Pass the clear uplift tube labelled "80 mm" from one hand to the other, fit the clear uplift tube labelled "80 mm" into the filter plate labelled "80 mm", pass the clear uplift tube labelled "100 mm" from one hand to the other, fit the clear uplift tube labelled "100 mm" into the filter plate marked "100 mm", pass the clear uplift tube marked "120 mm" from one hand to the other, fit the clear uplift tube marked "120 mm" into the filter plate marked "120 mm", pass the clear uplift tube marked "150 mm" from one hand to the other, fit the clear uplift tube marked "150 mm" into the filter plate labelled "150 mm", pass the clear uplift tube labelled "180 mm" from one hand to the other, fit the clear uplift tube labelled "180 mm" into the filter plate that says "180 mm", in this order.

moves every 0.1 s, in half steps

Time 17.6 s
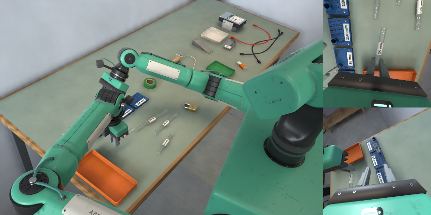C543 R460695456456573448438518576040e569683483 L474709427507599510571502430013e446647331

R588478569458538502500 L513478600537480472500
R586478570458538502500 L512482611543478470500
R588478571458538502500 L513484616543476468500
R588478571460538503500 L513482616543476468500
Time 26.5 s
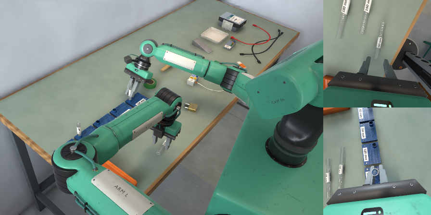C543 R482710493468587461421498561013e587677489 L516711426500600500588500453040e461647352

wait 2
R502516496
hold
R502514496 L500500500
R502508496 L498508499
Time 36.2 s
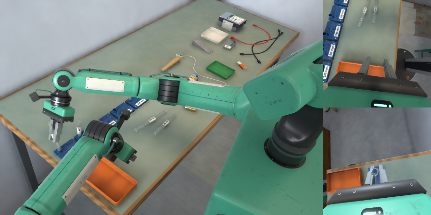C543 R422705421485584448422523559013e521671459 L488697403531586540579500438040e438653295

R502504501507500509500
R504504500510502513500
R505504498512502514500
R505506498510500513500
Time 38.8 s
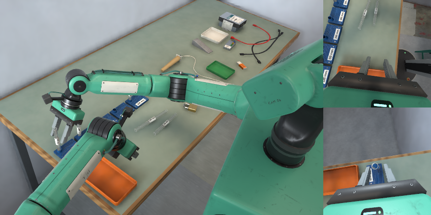C543 R427702422469586460421500561040e531673468 L490699409531586540579500438040e439654301

R557448552490502504500 L544514581499500502500
R574468561482504506500 L544514583
R586480568478504506500 L545514584
R591484572477504508500e610516552 L544514583
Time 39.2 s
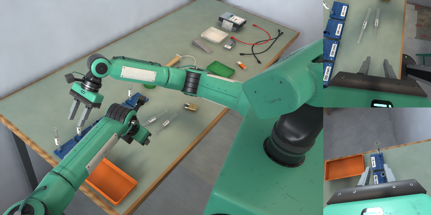C543 R441693435465580452422503562040e548675479 L499702427531587539579500438040e444657321

R595486574477504508500 L542514582
R596484572477504508500 L542514582500500500500
R594484571475504507500 L540516577
R593484573475506507500 L534516568
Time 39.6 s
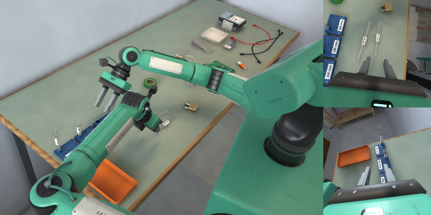C543 R462690451458569441424509564040e574677487 L508706445531587538578499438040e453659339

R588484569477504508500 L524516547
R579484561482504508500 L515516526
R554490542487502505500 L505512509
R532494522492502503500e533490505 L500508500
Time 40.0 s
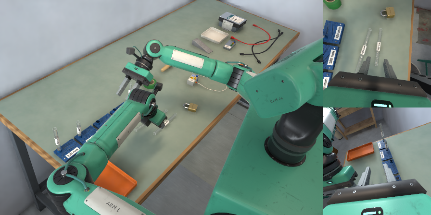C543 R478687464452557433425513565040e595675490 L512709452531587539579499438040e459660345

R512498507496500500500
hold
R501498498
hold
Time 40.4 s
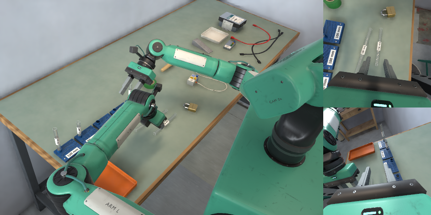C543 R480687465452556432425514565040e597674490 L512710452531587539579499438040e459661345

hold
hold
R500498496 L500498496
R499498493 L500496494
hold
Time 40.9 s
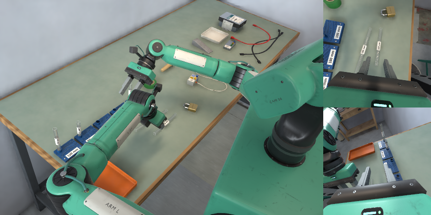C543 R480687465452556432425514565040e596674490 L512710452531587539579500438040e458661345

hold
hold
L502508496
L502520496500498500500
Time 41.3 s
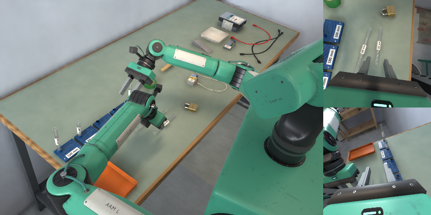C543 R480687465452556432425514565040e596674490 L512711452531587539579500438040e458661345

L500534494502496501500
L501542492502496501500
L501536492
L502522494500498500460
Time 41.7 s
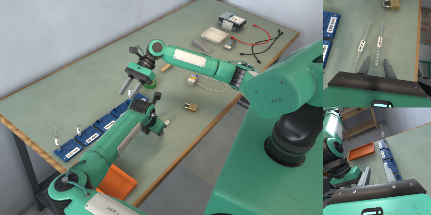C543 R480687465452556432425514565040e596674490 L512719451530586540580500440040e459665344

L502510496
hold
hold
hold
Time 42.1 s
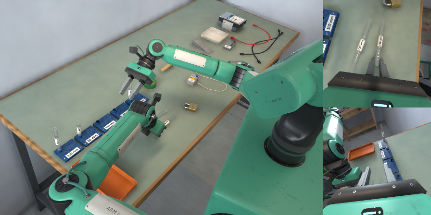C543 R480687465452556432425514565040e596674490 L512720451530586540580500440013e459666344

R509498495494506498500 L501486498
R516500492486512496500 L499470497
R531504487474520494500 L494448493504498500500e485472494
R544504483463526491500 L482436486510496496500
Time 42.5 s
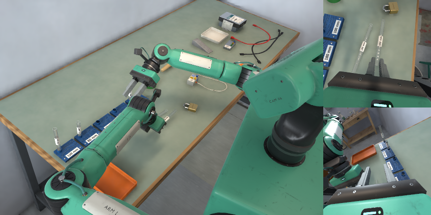C543 R484688463447548431433527570040e603674490 L511712450530585543581501441013e458663343

R551506480456530491500 L457442473521492487500
R552508478454534490500 L430458460533488479500
R550508479454534490500 L410470450541486474500
R549506481456532491500 L405474448546484473500
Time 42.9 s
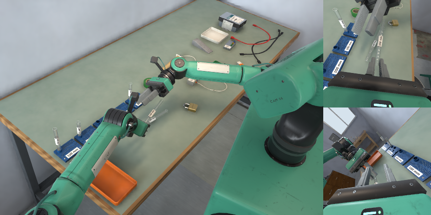C543 R495690459432529433454554570040e622670486 L495704442537567564586501449013e448668322

R544508483461530490500 L420480454540486477500
R535508484466524493500e552510474 L442486467529490482500
R517506485478514495500e528530475 L468494483515494489500
R501504487490506498500e508534482 L488498493506498496500
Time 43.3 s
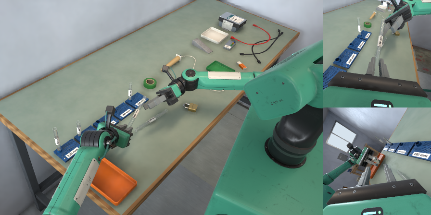C543 R500691456423519439467570563040e634670481 L485701436539550577589500455013e447678303

R495500491e496526490
Re495522491
R500498496500500500500
hold
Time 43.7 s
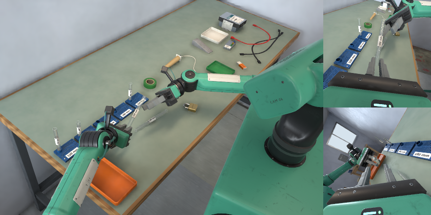C543 R499692455423519439467571563040e634674479 L484701436539550577589500455013e447678303

hold
R502498496
R500498496
R493500491
R482502482
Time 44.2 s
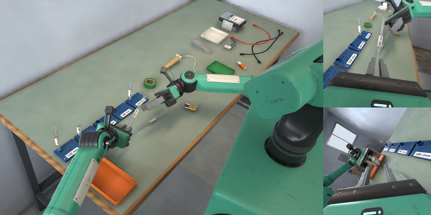C543 R498692454423519439467571563040e633675480 L484701436539550577589500455013e447678303

R467504471
R455508462
R456506465
R467504471502502501500
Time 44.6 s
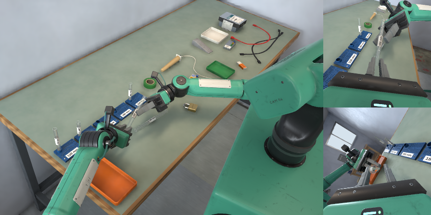C543 R489694448423519439467571563040e625681480 L484702437539550577589500455013e447678303

R483502482
R495500491500500500460
hold
hold
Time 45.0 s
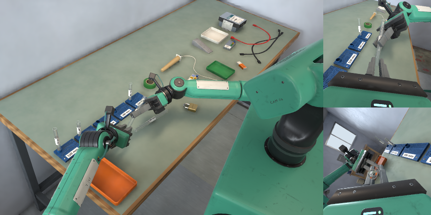C543 R488694447423519439467571563013e623682480 L484701436539550577589500455013e447678303

hold
L501498498500500500527
hold
hold
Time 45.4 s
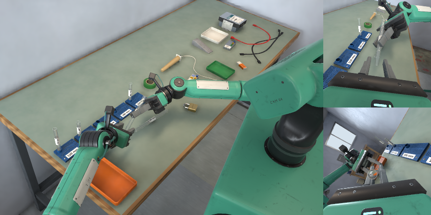C543 R487694447423519439467571563013e623682480 L484701437539550577589500455040e447678303

L502498496
R502498496 L500496494
L494488482
L487480469
